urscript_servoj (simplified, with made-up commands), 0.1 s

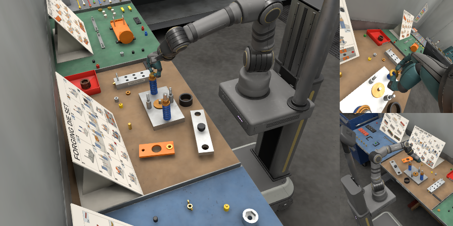R joints -71 15 -68 98 -25 64 95, 493 -26 188, 17 1 -99, 21 -98 3, 10, tips 14 22 91, 15 53 92, 5 37 56. Torso joints 520. Base. Camera 692 847 825, -20 -70 -69, -94 33 -5
servoj([-1.2315, 0.2663, -1.1914, 1.7172, -0.4437, 1.1093, 1.6512])
rq_move(223)
set_thumb([0.014, 0.022, 0.091])
set_index([0.015, 0.053, 0.092])
set_middle([0.005, 0.037, 0.056])
set_torso([0.520])
set_base([0.000, 0.000, 0.0000])

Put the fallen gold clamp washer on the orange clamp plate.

servoj([-1.2702, 0.1106, -1.1366, 1.8007, -0.5358, 0.8711, 1.3686])
rq_move(233)
set_thumb([0.014, 0.024, 0.090])
set_index([0.015, 0.049, 0.090])
